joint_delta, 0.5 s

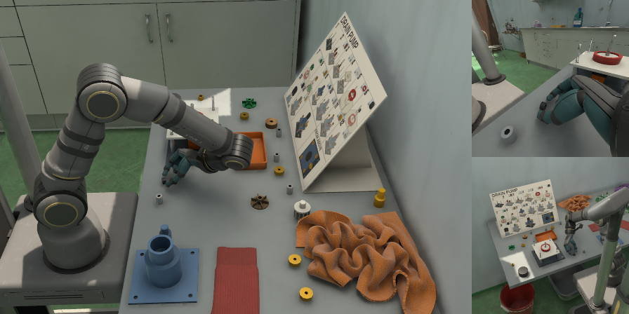R joints -14 21 -3 112 35 94 -92, 263 142 18, -68 -20 -70, -28 96 0, 15, tips 13 20 104, 13 59 105, 5 36 62. Torso joints 374. Base. Camera 410 -754 809, 1 77 -63, 100 -3 -1

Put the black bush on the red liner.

R500498500511499492494490t500506500i500493500m500500499 B500500500
